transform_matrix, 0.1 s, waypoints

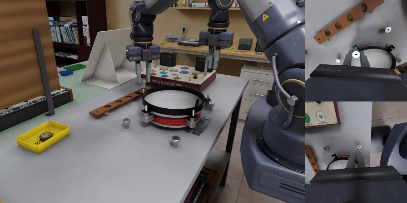R 339 -154 172, -1 0 -100, -100 0 1, 8. L 542 10 128, 0 0 -100, -64 -77 1, 23. Base. Camera 142 644 369, 45 -80 -40, -87 -50 1
right matrix: 0.000 -1.000 -0.008 0.339 -1.000 0.000 -0.002 -0.154 0.002 0.008 -1.000 0.172; gripper: 0.008
left matrix: 0.766 -0.643 -0.004 0.542 -0.643 -0.766 -0.003 0.010 -0.001 0.005 -1.000 0.128; gripper: 0.023
base: 0.000 0.000 0.000

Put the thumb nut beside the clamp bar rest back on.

right matrix: -0.001 -1.000 -0.008 0.339 -1.000 0.001 0.000 -0.153 0.000 0.008 -1.000 0.172; gripper: 0.009
left matrix: 0.765 -0.644 -0.004 0.542 -0.644 -0.765 -0.003 0.010 -0.001 0.005 -1.000 0.125; gripper: 0.014
